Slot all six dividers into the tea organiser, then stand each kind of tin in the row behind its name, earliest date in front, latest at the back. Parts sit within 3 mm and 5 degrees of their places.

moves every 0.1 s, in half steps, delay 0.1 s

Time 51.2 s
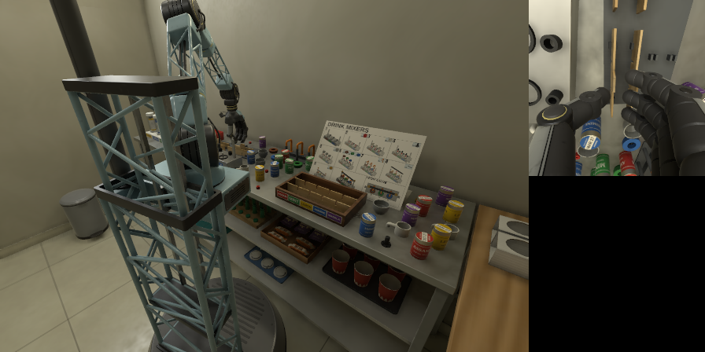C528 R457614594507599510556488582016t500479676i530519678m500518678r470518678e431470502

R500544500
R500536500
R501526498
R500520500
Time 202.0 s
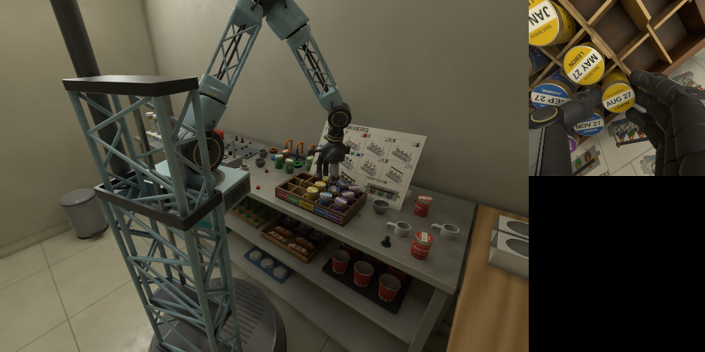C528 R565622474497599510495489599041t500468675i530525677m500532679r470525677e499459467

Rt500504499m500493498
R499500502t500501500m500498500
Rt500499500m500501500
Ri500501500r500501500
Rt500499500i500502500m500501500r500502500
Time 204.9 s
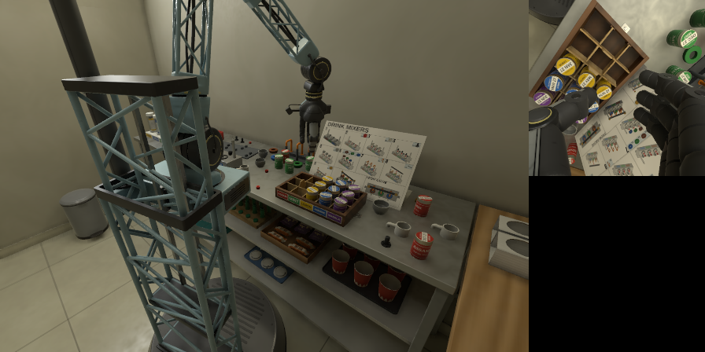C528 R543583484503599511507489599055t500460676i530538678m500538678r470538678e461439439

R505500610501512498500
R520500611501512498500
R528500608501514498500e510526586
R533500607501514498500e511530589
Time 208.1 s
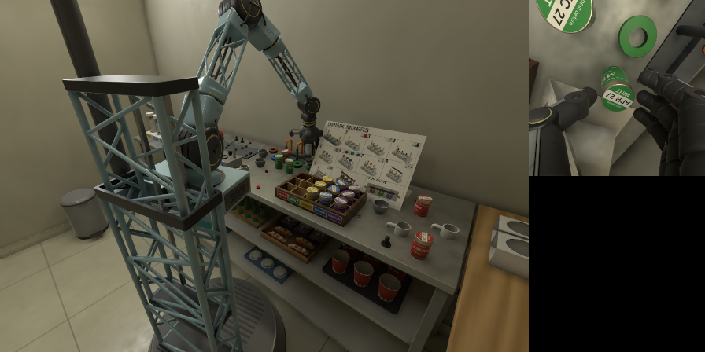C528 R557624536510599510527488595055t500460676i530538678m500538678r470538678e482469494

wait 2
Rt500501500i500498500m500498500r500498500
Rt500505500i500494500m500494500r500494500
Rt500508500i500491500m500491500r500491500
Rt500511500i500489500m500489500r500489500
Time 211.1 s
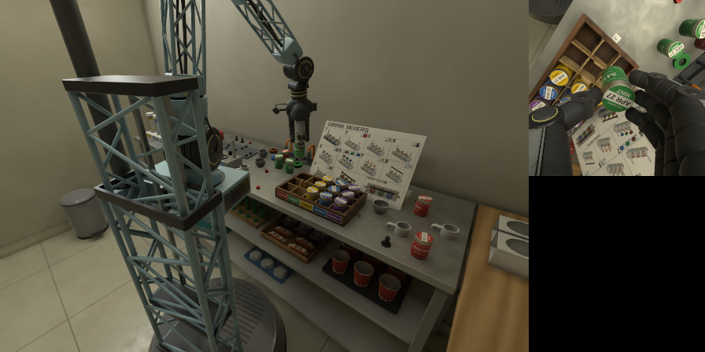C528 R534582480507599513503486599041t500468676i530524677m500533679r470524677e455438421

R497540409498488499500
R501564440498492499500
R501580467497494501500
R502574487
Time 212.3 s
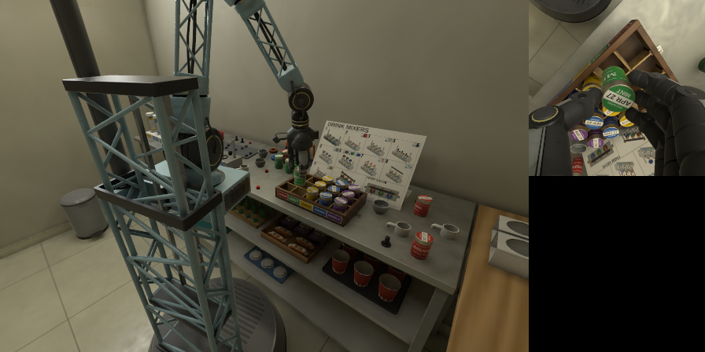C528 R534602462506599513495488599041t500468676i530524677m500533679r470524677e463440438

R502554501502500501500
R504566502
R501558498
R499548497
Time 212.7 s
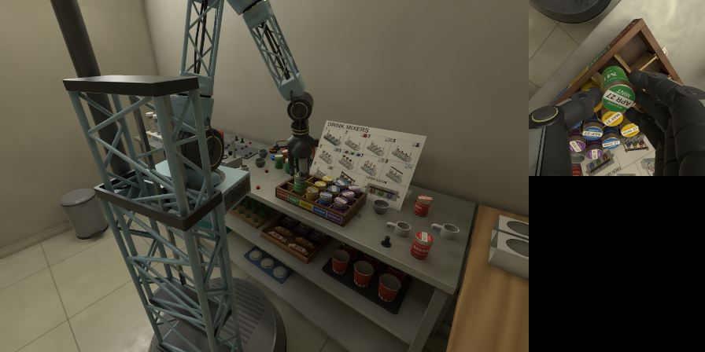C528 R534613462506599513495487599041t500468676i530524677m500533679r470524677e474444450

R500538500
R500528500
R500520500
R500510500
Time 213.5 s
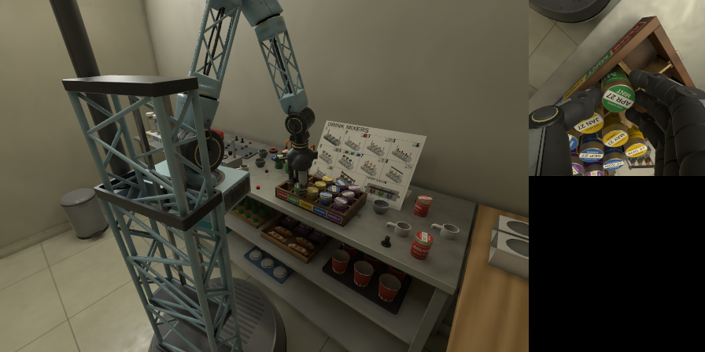C528 R534622462506599513495487599041t500468676i530524677m500533679r470524677e483448453

Rt500502500m500498500
Rt500499500m500501500r500501500
Ri500501500
Rt500499500i500502500r500502500
Rt500499500m500501500r500502500
Rt500496500i500504500m500503500r500504500
Rt500493499i500509500m500507499r500509500
Rt500493499i500511501r500511500
Ri500509501m500503499r500509500
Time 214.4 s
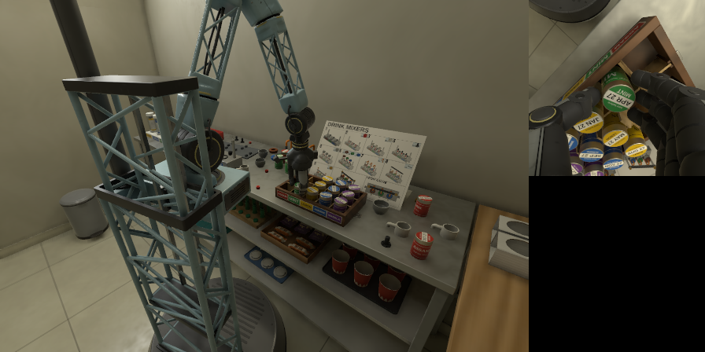C528 R534622462506599513495487599053t500463676i530530677m500539679r470531678e483448453

Rt500498500i500506501m500499500
Rm500498500
hold
R499500502
hold
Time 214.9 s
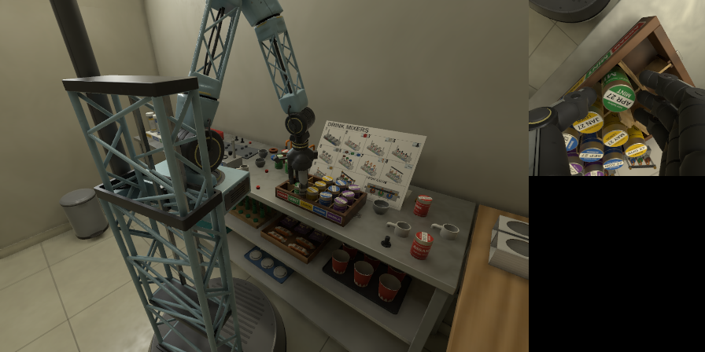C528 R534622462506599513495487599056t500459676i530538678m500539678r470538678e482448453

R501500503
R501494503
R498468504
R495444509500498500500e446472457
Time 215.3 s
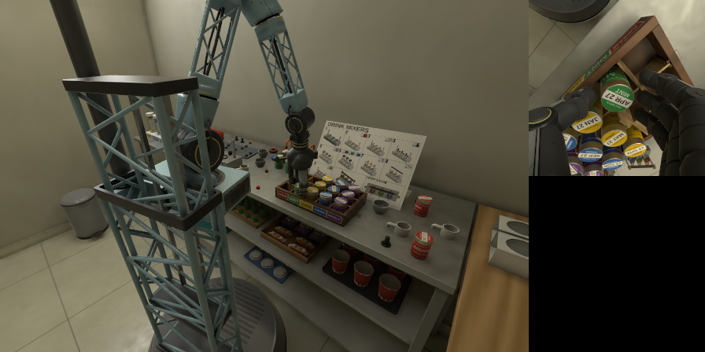C528 R534621463506599513495487599056t500459676i530538678m500539678r470538678e479446452

R490438537499490502500e449474450
R488450568497480505500e461484471
R484470588496470507500e478498507
R481484594496466507500
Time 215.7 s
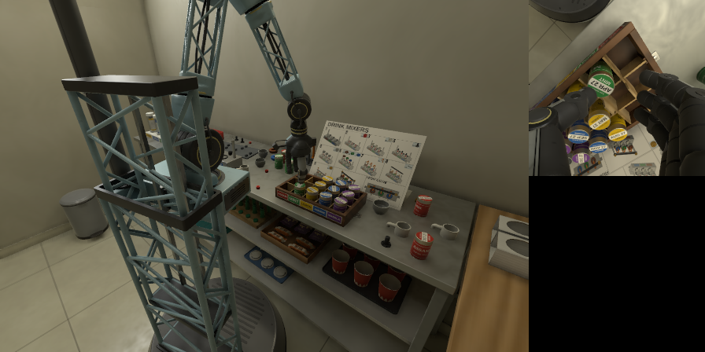C528 R532609473502599513485488598056t500459676i530538678m500539678r470538678e471443447

R483494595496464507500
R483498595495462509500
R481500596495462509500
R481500596496464507500
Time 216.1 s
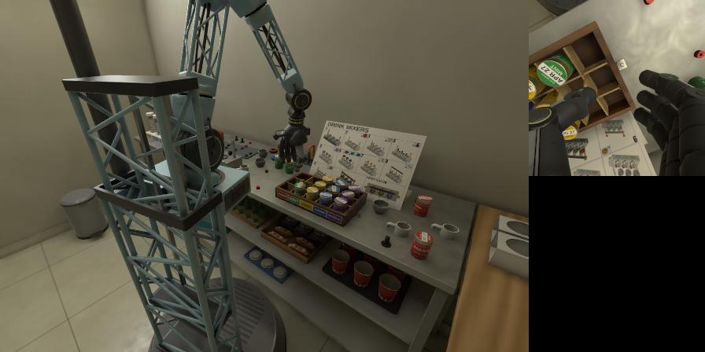C528 R528608493494599508459490591056t500459676i530538678m500539678r470538678e472446457

R481500596495464504500
R481500596495464504500
R481500596495464506500e500526563
R482500596493464505500
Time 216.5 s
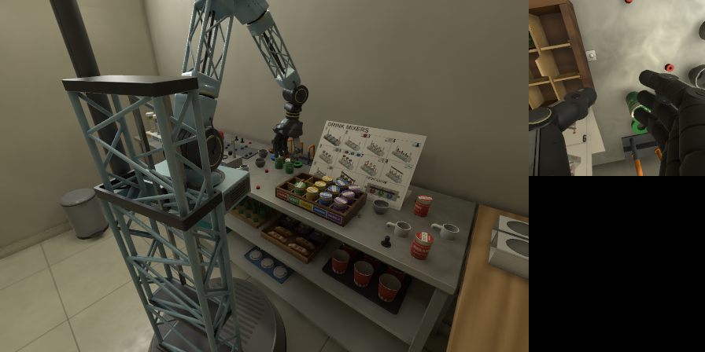C528 R523608514488599501437492577056t500459676i530538678m500539678r470538678e472451470

R481500598494462504500
R481502596494464504500
R481504589494466504500
R481508585495470502500
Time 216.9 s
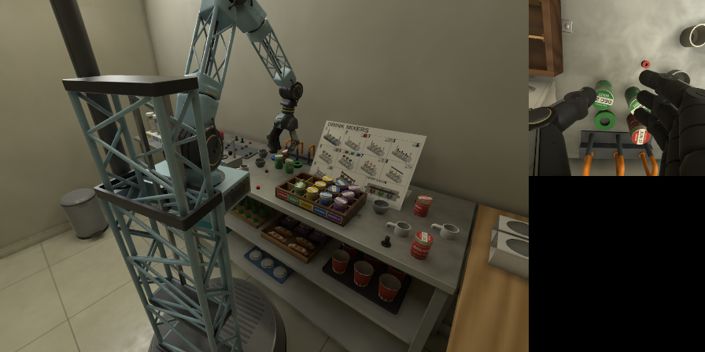C528 R519608534486599492418493557056t500459676i530538678m500539678r470538678e472458483

R485512569497480501500
R489516548
R496512525500498500500
hold
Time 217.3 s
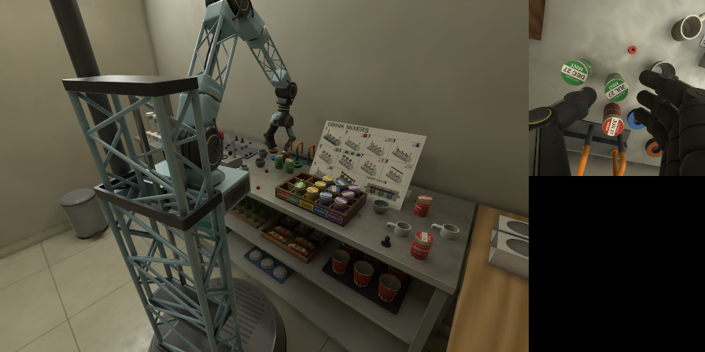C528 R516611547487598487412494547056t500459676i530538678m500539678r470538678e473463491

hold
hold
R503522499
R505542498
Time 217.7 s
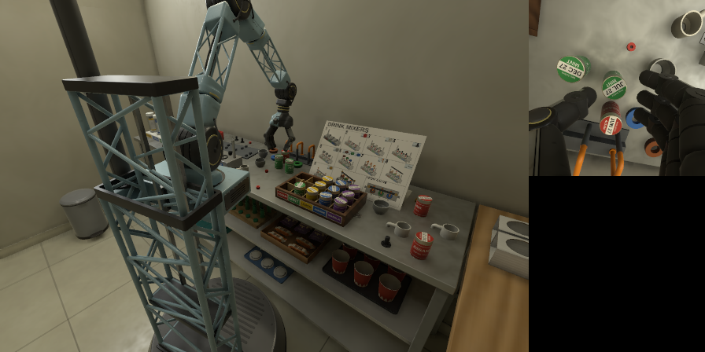C528 R516611548487598488412494547056t500459676i530538678m500539678r470538678e473464491

R505550498e510522525
R503542499e506520523
R500534500
R500526500
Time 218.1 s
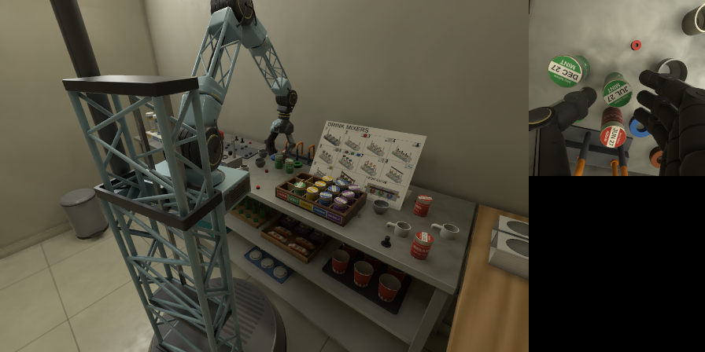C528 R517621547487598487412494547056t500459676i530538678m500539678r470538678e476468496

R500514500
hold
R500500500
hold
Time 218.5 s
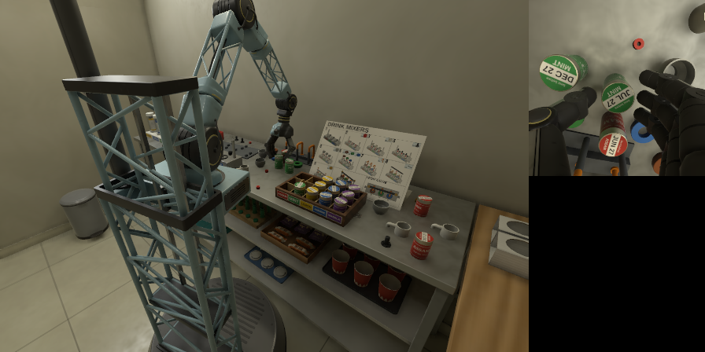C528 R517624547487598488412494547056t500459676i530538678m500539678r470538678e476469497

Rt500501500i500499500m500498500r500499500
Rt500505500i500495500m500495500r500496500
Rt500508500i500492500m500491499r500492500
Rt500511500i500489500m500489499r500490500
Rt500501500i500500501m500499500r500501500
Rt500502499i500501500m500499500r500501500
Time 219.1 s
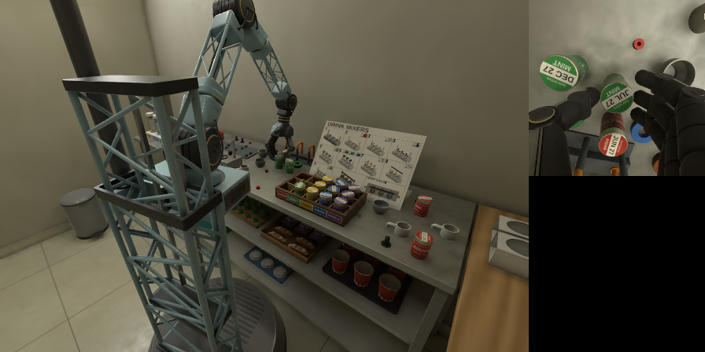C528 R517624547487598488412494547042t500466676i530529678m500532678r470530678e476469497

Rt500505498i500500499m500497499r500501500
Rr500498500
R500496500t500506499i500497499m500495499r500497499
R500474500i500498500m500494499
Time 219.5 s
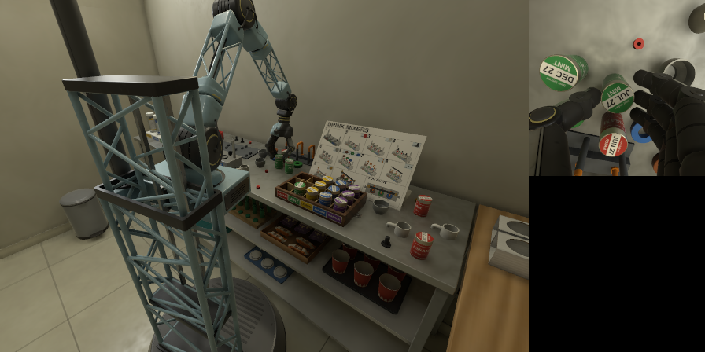C528 R517624547487598488412494547042t500467675i530530677m500533678r470531678e476469497

R501448498r500498500
R502422492i500499500m500493499
R505408485500502500500i500499500
R513412466500510500500r500499500e480456443
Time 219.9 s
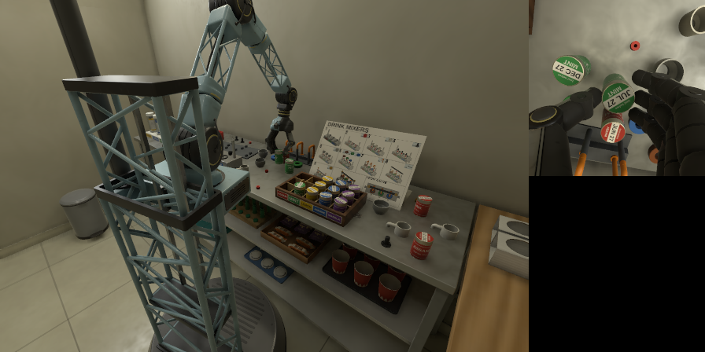C528 R517612546487598488412494547042t500468675i530528677m500533678r470529677e473462488

R520426443499520502500t500505499i500499500e485458441
R526450428499530502500e493464443
R531470422499536502500e499472448
R531486417499536502500e502478456
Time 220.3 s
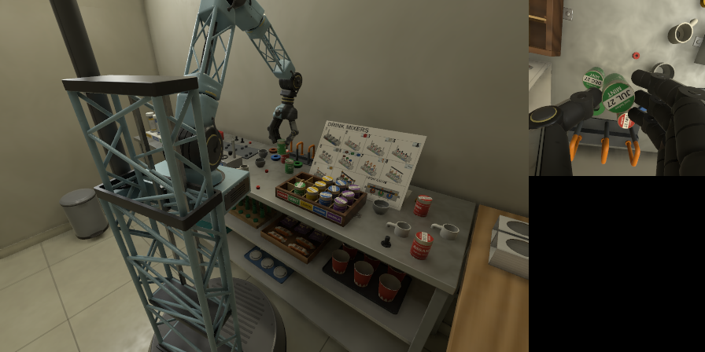C528 R522598534485598491421493561042t500468675i530527677m500533678r470529677e471454476

R532494415500536500500
R532500415498536499500
R532500415497536501500
R532500415499536502500
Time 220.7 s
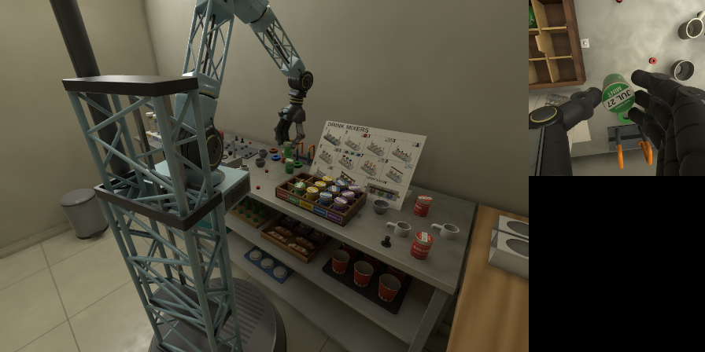C528 R529597516483598495441493580042t500468675i530527677m500533678r470529677e472450467

R530500414500536500500
R530500414498536499500m500492498r500499500
R531500417498536499500
R532502415500534500500
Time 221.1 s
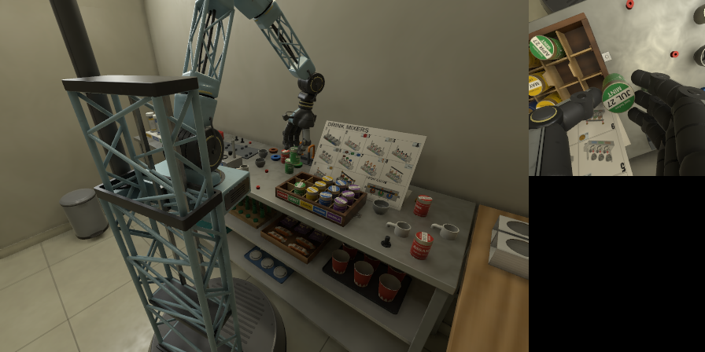C528 R535597498482598500464493593041t500468675i530527677m500533678r470528677e474447460

R530504414500534500500
R528508418497534501500
R526512426498530499500
R522522444500518500500
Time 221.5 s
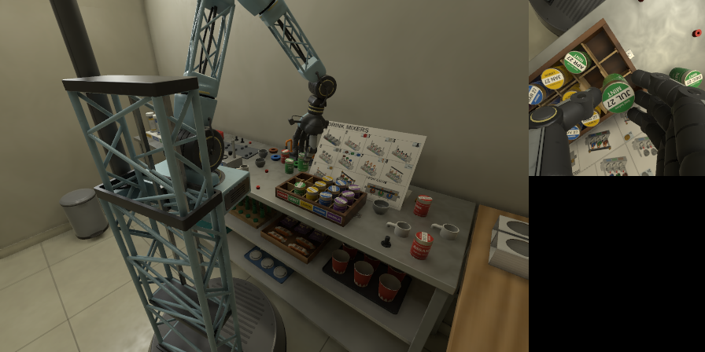C528 R542598480482598505489493599041t500468675i530527677m500533678r470528677e477446455

R515524463500508500500
R506518483e511508514
R501506494
R498500499498500499500
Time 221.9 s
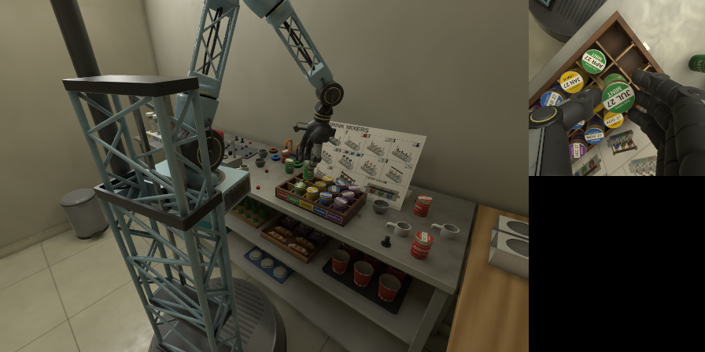C528 R544602473482598506496493600041t500468675i530527677m500533678r470528677e480448456

hold
hold
R501526503501500498500
R501554503504500497500
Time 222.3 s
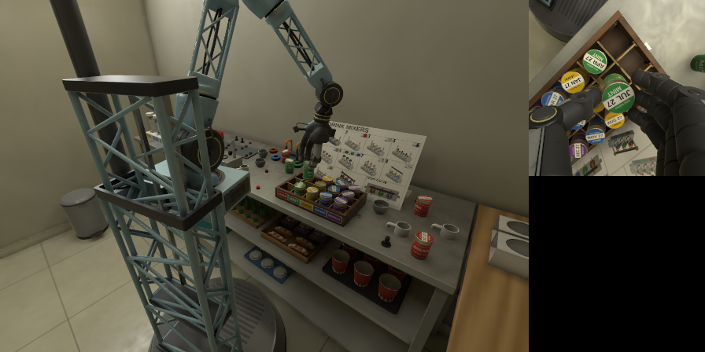C528 R544602473483598506496493600041t500468675i530527677m500533678r470528677e481448457

R501566503504500497500
R500560500
R498550499
R500540500
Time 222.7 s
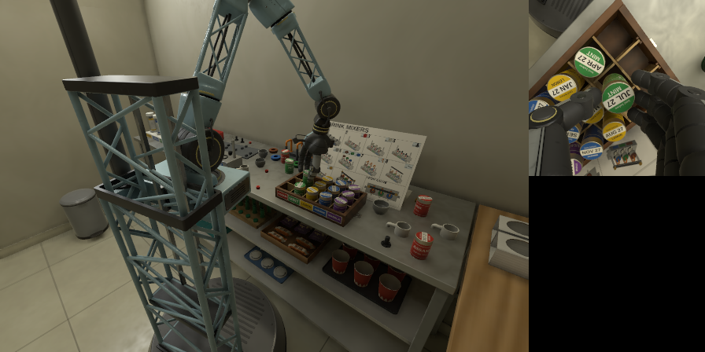C528 R544616473484598507496492600041t500468675i530527677m500533678r470528677e490453463

R500528500
R500520500
R500512500
hold
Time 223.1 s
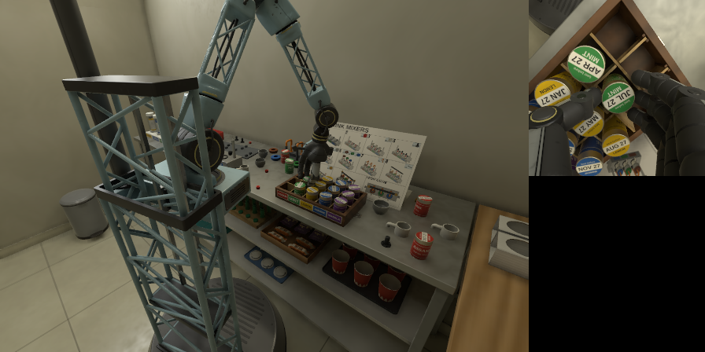C528 R544622473484598507496492600041t500468675i530527677m500533678r470528677e493456465

hold
hold
Rt500503500m500494499
Rt500501500m500498500
Rt500499500m500501500
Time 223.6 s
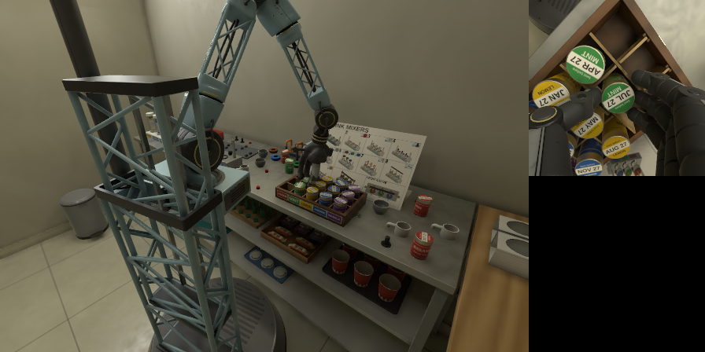C528 R544622473484598507495492600044t500467676i530528677m500534678r470528677e493456465

Ri500501500r500501500
Rt500499500i500502500m500501500r500502500
R499500502t500499500m500501500
Rt500497500i500504500m500503500r500504500
Rt500492500i500509500m500506500r500508500
Rt500493500m500505500
Rt500496500i500506501m500502500r500506501
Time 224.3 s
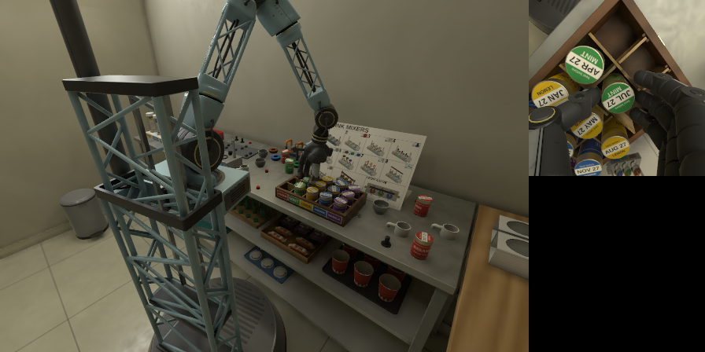C528 R544622474484598507495492600052t500462676i530534677m500538678r470534677e493456465

hold
Rt500499500
Ri500501500m500499500
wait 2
R501500503
R501496503
R498470504
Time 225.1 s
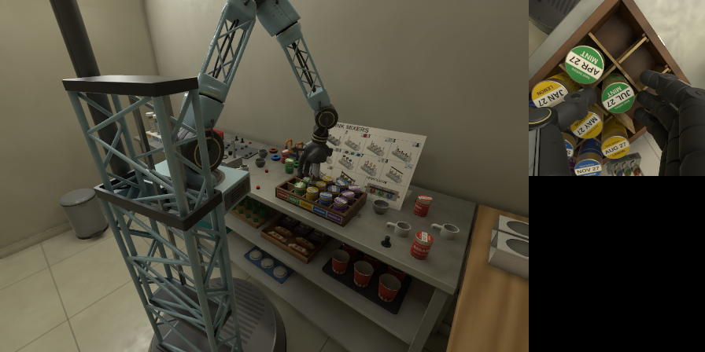C528 R544622474484598507495492600056t500459676i530539678m500539678r470538678e493456465

R497444510
R487440538501500498500
R480452571500500496500e441480501
R474470595499500493500
